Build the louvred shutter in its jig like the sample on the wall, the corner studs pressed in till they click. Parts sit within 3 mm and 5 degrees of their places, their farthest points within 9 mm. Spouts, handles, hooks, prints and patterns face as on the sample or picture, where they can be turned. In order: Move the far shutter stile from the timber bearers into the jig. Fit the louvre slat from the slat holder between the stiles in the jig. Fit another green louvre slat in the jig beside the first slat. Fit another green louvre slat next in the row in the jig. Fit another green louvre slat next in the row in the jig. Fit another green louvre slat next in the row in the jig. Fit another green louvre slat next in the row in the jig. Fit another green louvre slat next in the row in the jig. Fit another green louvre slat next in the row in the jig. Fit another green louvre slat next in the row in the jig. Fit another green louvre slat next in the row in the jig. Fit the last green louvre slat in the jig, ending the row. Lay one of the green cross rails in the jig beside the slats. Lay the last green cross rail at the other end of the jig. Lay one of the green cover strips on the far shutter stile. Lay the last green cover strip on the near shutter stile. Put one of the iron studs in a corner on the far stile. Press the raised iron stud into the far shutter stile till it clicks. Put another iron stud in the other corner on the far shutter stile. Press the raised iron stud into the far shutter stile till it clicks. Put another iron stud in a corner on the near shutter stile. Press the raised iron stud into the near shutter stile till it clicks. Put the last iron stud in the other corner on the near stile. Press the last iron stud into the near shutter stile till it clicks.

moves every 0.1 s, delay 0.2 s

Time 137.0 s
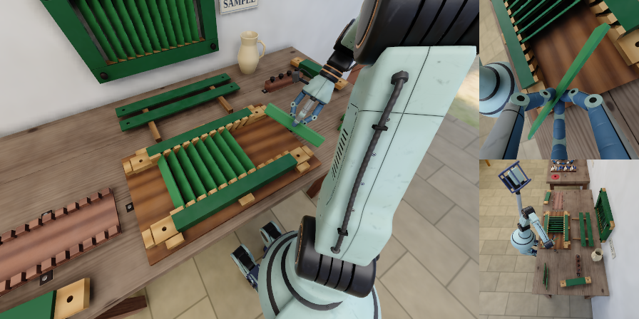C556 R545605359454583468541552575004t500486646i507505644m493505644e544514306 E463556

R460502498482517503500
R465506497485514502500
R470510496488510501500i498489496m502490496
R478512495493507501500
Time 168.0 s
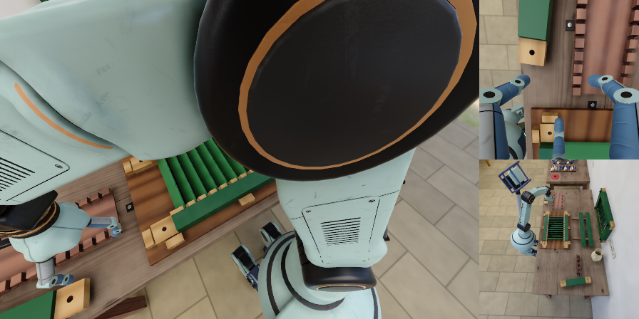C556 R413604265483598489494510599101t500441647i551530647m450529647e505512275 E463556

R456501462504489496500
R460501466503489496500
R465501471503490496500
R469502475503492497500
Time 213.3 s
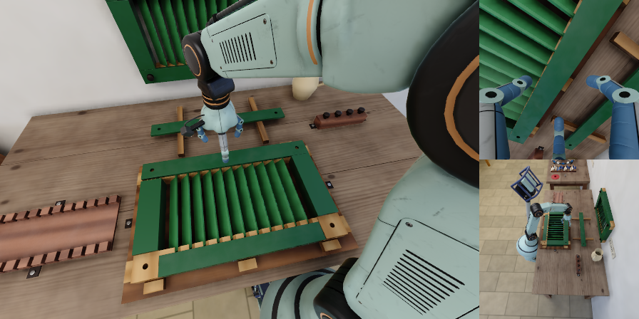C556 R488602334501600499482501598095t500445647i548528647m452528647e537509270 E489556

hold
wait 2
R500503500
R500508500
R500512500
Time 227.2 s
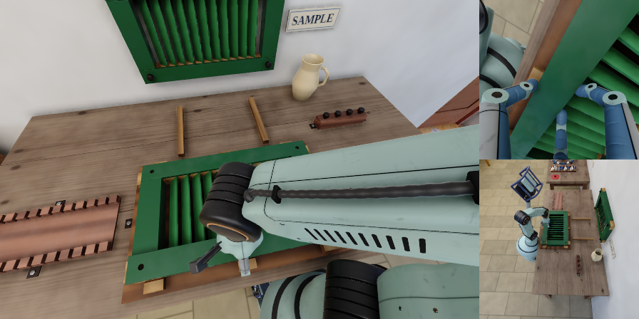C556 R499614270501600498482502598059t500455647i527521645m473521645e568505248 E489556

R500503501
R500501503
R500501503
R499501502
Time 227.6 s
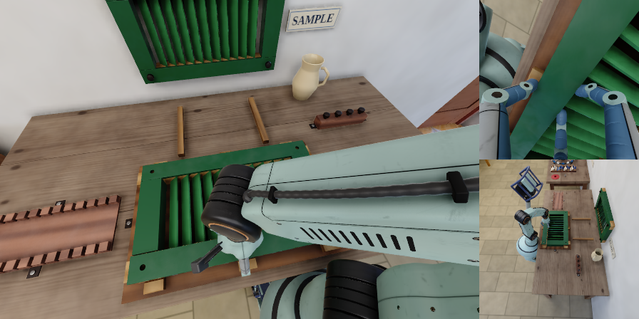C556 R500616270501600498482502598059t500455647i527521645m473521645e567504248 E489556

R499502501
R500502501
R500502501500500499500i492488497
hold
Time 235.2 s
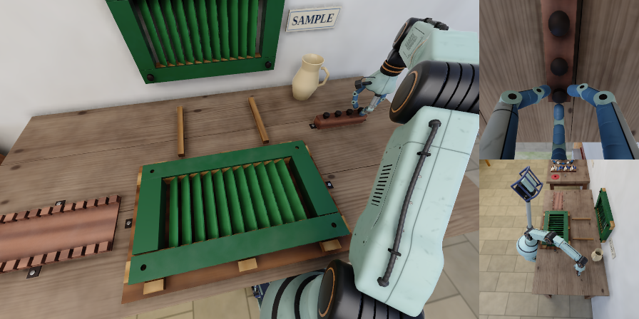C556 R622616389499600499534501594032t500476646i520512647m479512646e581545313 E489556

R500500500
hold
Rt500505500i495497500m505498500
Rt500511500i490494500m510495500
Rt500511500i490494500m510494500
Rt500501499i497498498m503498498
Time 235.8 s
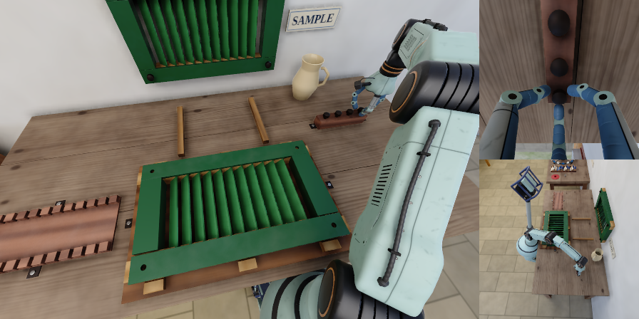C556 R622617389499600499534501594030t500477646i520511647m480511646e581545313 E489556

Rt500506495i489494492m510494493
Rt500513492i482490487m517490488
R500499500t500516492i480489487m520489488
R500495500
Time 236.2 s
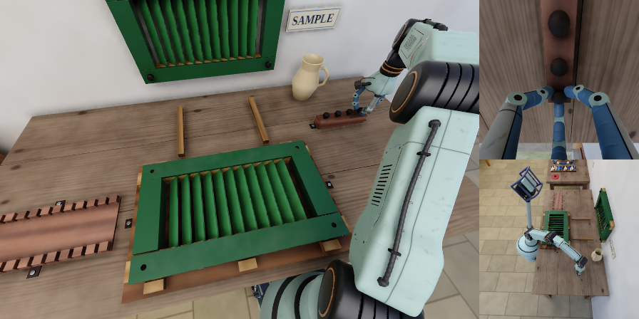C556 R622617389499600499534501594020t500481646i515509647m484509646e581545313 E489556

R500491500i481489489
R500487500
R500484500
R500483500
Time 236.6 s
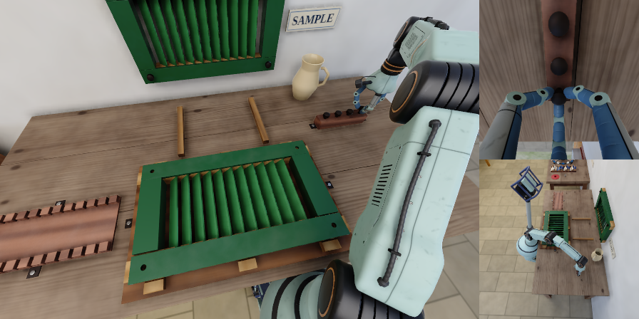C556 R622615389499600499534501594018t500482646i514508645m485508646e581545313 E489556

R500482500
R498477499
R494473496
R481476487
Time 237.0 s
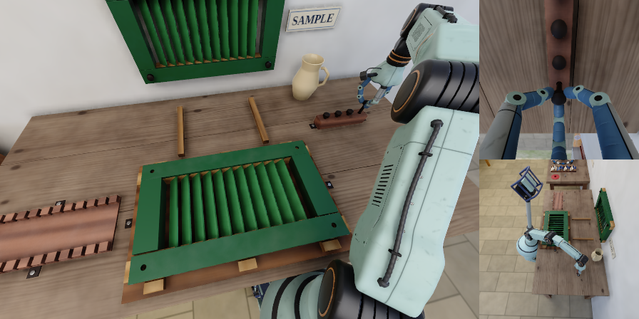C556 R622608389499600499534501594018t500482646i515508646m485508646e581544312 E489556

R466482478
R454488470
R450493466
R449495465500500500500
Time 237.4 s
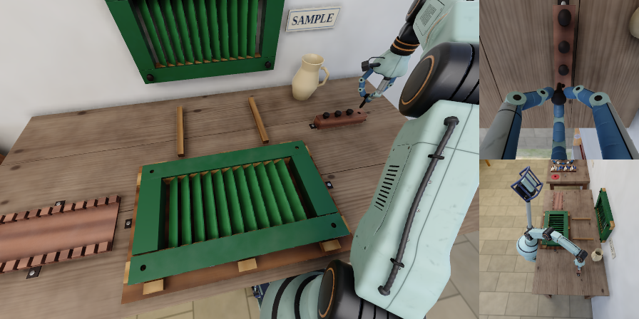C556 R613598384499600499534501594018t500482646i515508646m485508646e575534306 E489556

R449496466
R448496466
R448496466
R449496466
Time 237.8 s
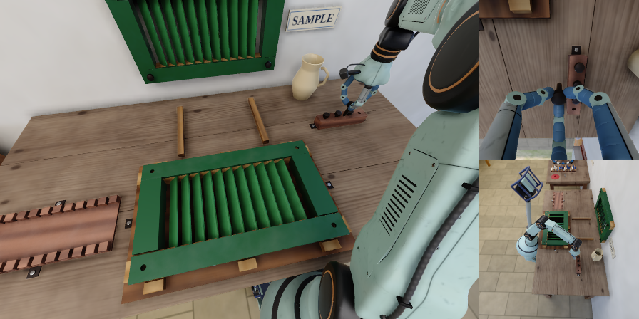C556 R591595369500600500534500594018t500482646i515508646m485508646e560517289 E489556

R451495467
R454496470
R458497473
R464498477
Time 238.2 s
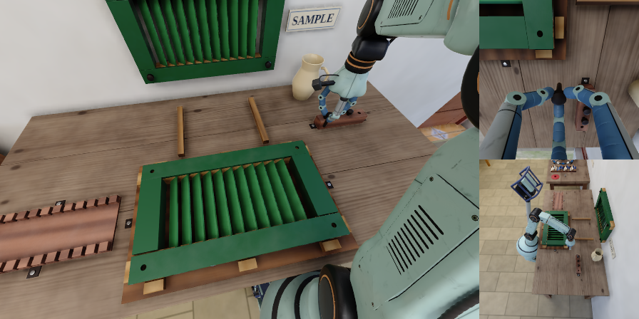C556 R568594354501600500534500594018t500482646i515508646m485508646e551508272 E489556

R471500481
R479506487i482488489
R486511492
R493511496
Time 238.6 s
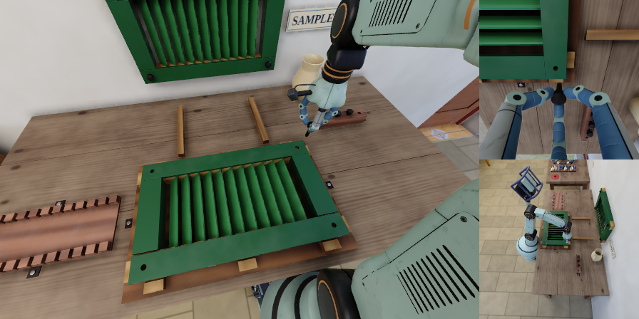C556 R552593344501600500533500594018t500482646i515508646m485508646e548505261 E489556

R498508499
hold
hold
R500500500
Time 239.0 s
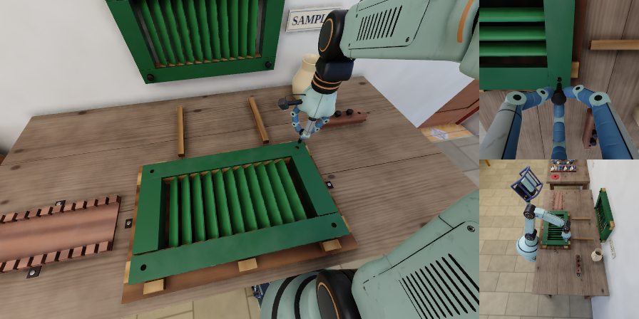C556 R548597341500600500533500594018t500482646i515508646m485508645e548505260 E489556

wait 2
R500503500
R500507501499500500500
R500510501
R500512501499500500500
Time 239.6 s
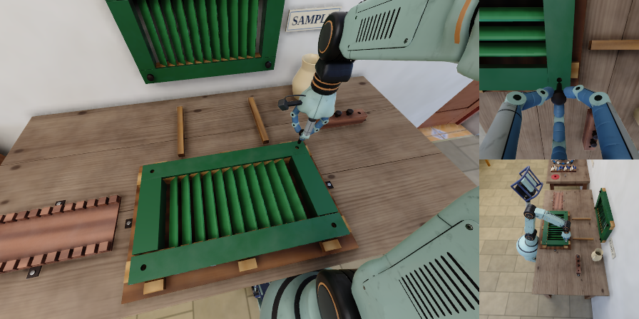C556 R548598341500600499534501594018t500482646i515508646m485508645e548505260 E489556

R500510500
R500507500
R500505500
R500505500
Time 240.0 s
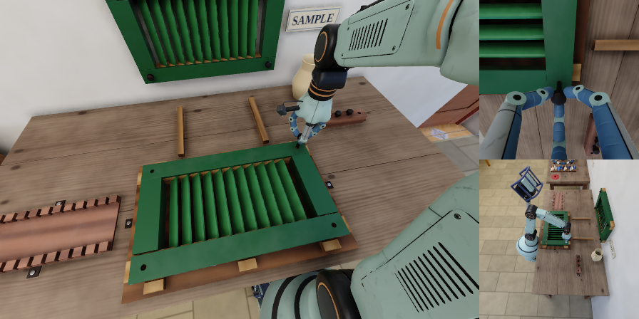C556 R548603342500600498534502594018t500482646i515508646m485508645e548506263 E489556

R500507500
R500509500
R500510500
R500511500
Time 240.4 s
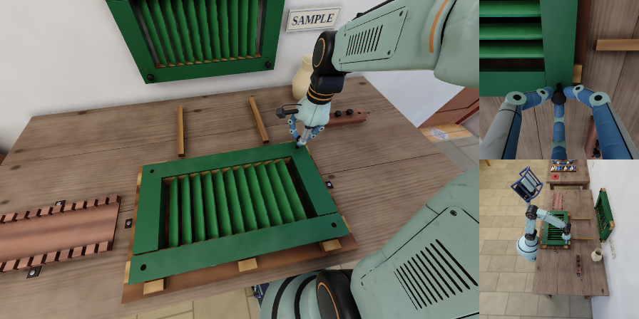C556 R548606342500600498534502594018t500482646i515508646m485508645e548506264 E489556

R500512500
R500513500
R500511500t500515492i482489489m518489489
R500511500
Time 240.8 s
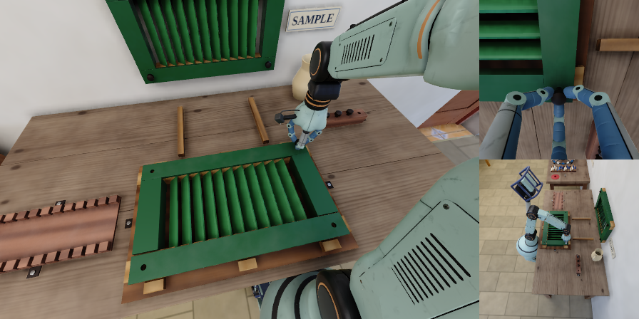C556 R548610342500600498534502594018t500482646i515508646m485508645e548506266 E489556

hold
hold
hold
R500502500499500500500t500508496i490494495m509494495
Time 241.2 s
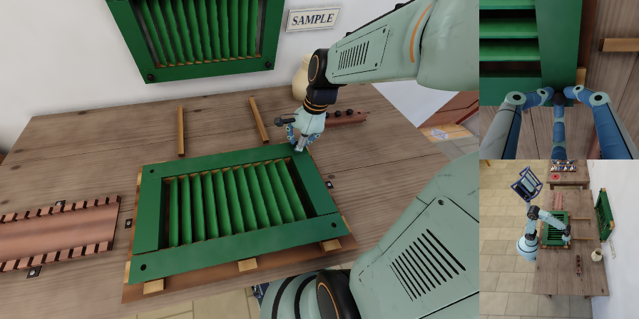C556 R548613342500600498534502594018t500483645i515508646m485508645e548507267 E489556

R500500500t500499500i499500500m501500500
Rt500498500i502501500m499501500
R500500500
R500498500
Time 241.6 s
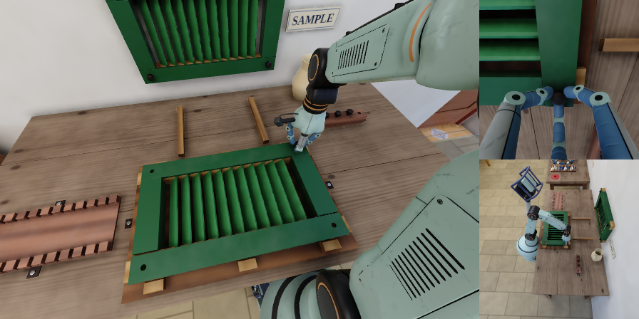C556 R548613342500600497534503594022t500480646i516509646m484509646e548507268 E489556

R500494500501500500500
R500490499
R500489499501500500500
R500491500501500500500t500501500m499500500
R500494500t500500501i501501500
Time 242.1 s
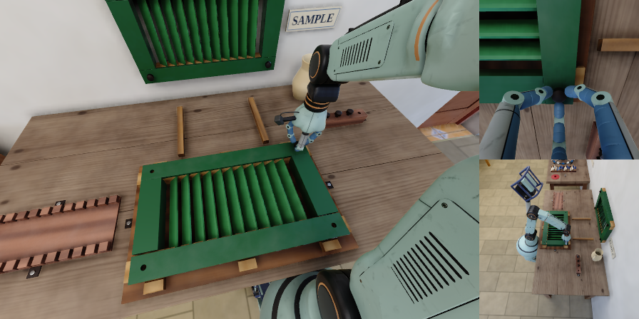C556 R548610342500600498534502594023t500480645i517509646m484510646e548506266 E489556

Rt500499501i501501501m498501501
Rt500498501i502502501m498501501
hold
hold
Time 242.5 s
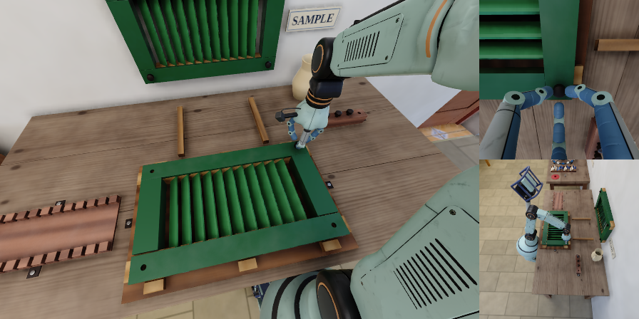C556 R548608342500600499534501594025t500479646i518510646m482510646e548506264 E489556

Rt500505500i496498500m504498500
hold
Rt500505500i496497500m504498500
Rt500505500i495497500m504498500
Rt500505500m504498500
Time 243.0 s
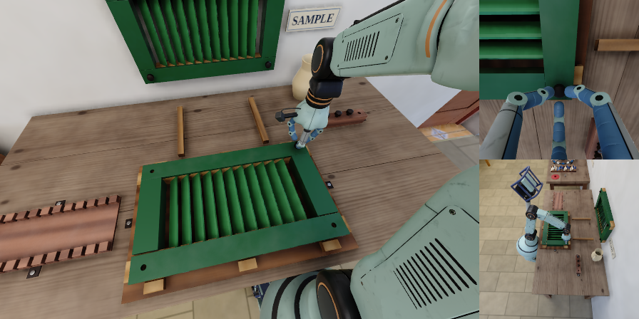C556 R548608342500600499534501594019t500483647i516509647m485509647e548506264 E489556

Rt500505500i495498500m504497500
Rt500505500i495497500m504497500
Rt500505500i495497500m504497500
Rt500505500i495497500m505498500
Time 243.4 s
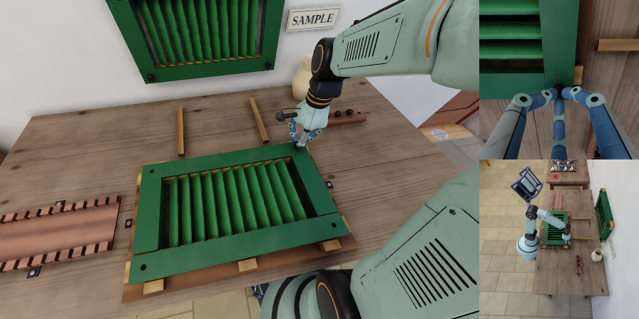C556 R548608342500600499534501594008t500489647i511506647m489506647e548506264 E489556

Rt500505500i495497500m505498500
R500501500t500502499i497498499
R500504500t500505497i493496496m506496496
R500508500m506496496
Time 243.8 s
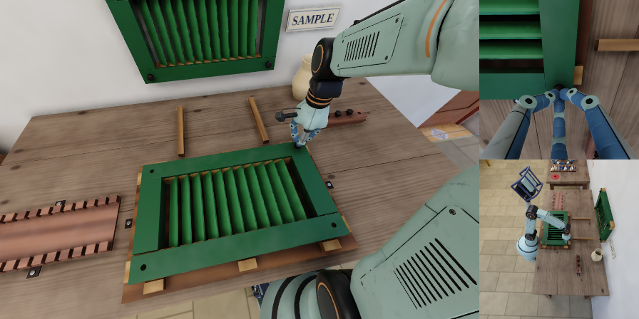C556 R548608342500600499534501594000t500493648i507504648m492505648e548506264 E489556

R500512499500500500500
R500514499t500505498
R500515499
R500517499t500507497i491495495m509495495
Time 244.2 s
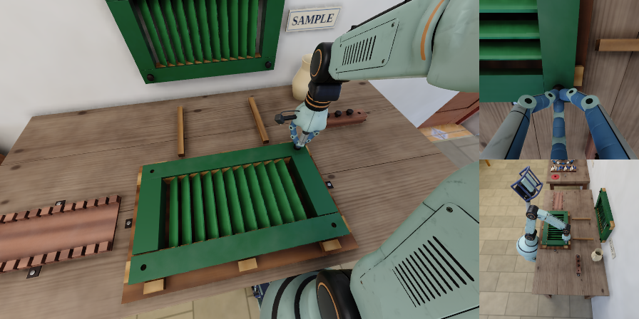C556 R548610342500600500534500594000t500493647i507504647m492504647e548506265 E489556

R500519499
R500520500
hold
R500519500
R500517500
R500513500
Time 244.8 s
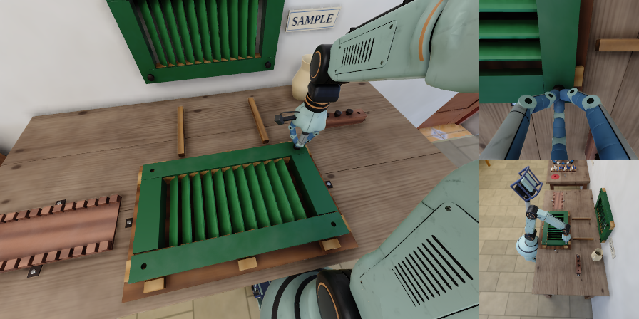C556 R548610342500600501533500594000t500494646i507505647m492505647e548506266 E489556

R500509500
R500507500
R500505500
hold
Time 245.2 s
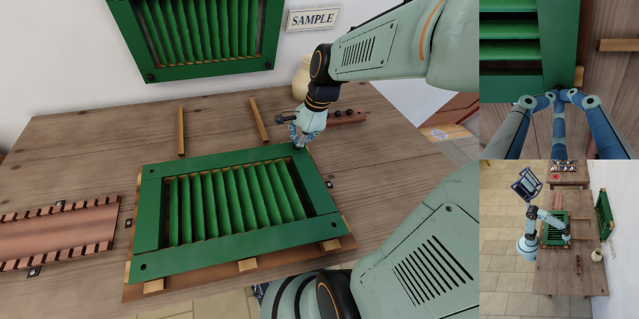C556 R548610342500600500533500594000t500494647i507504647m492505647e548506265 E489556

R500504500
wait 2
R500500499t500505497i493496496m507496496
R501494500t500496499i501500498m499501498
R502483502t500486500i511505500m489506500
R507476505t500483500i514507500m487507500
R521482515i512507501
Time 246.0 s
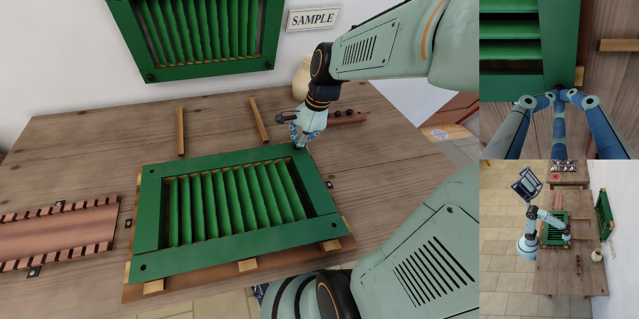C556 R548609342500600499533501594000t500493646i507504647m493504646e548506264 E489556

R535492527
R544499534
R548501537
R550502537
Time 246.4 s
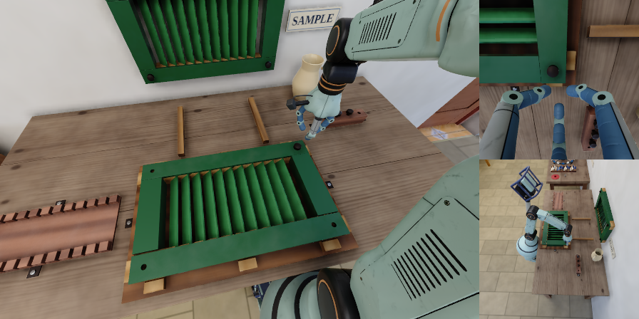C556 R557601348500600499533501594029t500477646i520511647m481511646e549507268 E489556

R550502537
R549502537
R548503537
R544503534
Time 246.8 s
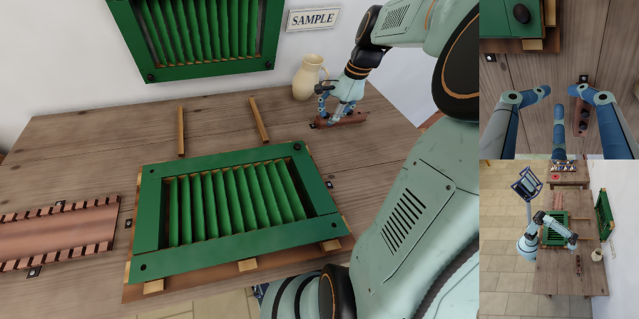C556 R579602364499600499533501594031t500476646i521512647m480511646e556514284 E489556

R540502530
R534501525
R529502522
R521506517
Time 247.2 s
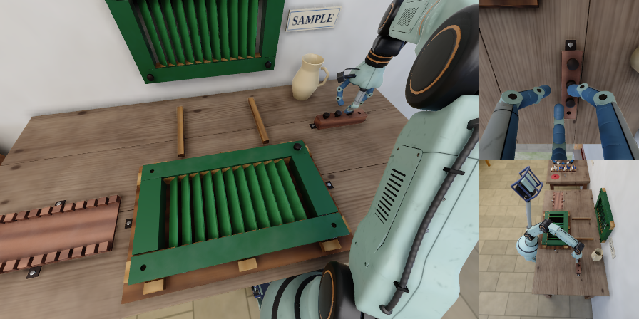C556 R598603378499600499533501594031t500476646i521512647m480512646e566526300 E489556

R515509512
R508508506
R503507502
R500504500
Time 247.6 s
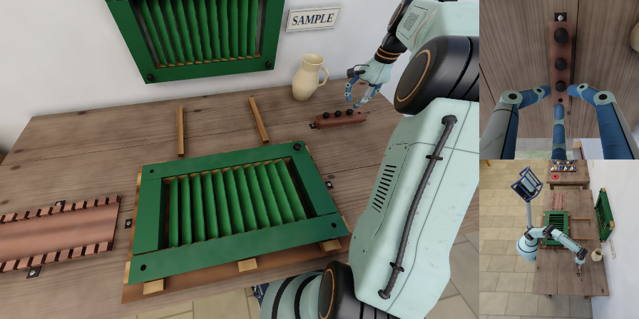C556 R609605386499600499534501594031t500476646i521512647m480512646e573535307 E489556

hold
hold
hold
hold
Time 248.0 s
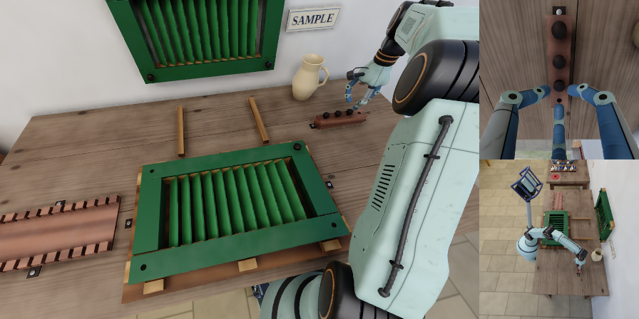C556 R609607386500600499533501594031t500476646i521512647m480512646e573536308 E489556

R500504500
R500508500
R500512501
R500516501
R500517500
